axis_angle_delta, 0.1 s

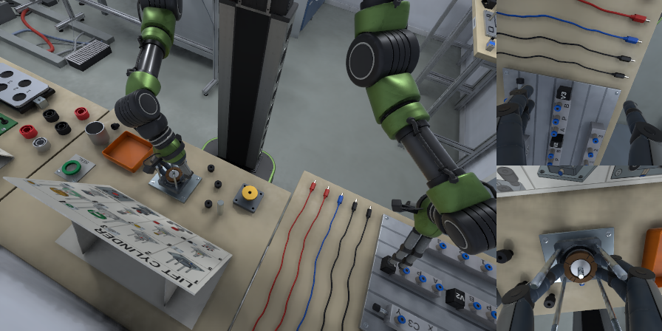R 470 -21 51, 0 -3 -100, -11 -99 3, 43, tips 0 -30 145, 12 30 146, -12 30 147. L 442 594 139, 0 0 -100, -100 0 0, 126, tips 0 75 145, 12 -74 147, -12 -74 147. Base. Camera 807 267 726, -56 -12 -82, -35 93 10

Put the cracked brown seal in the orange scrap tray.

right position: 0.0 0.0 0.2; gripper: 2.8; thumb: 0.0 1.1 -0.3; index: 0.0 -0.8 -0.2; middle: 0.0 -0.9 -0.2
left position: 0.0 0.0 0.0
base: 0.0 0.0 0.0
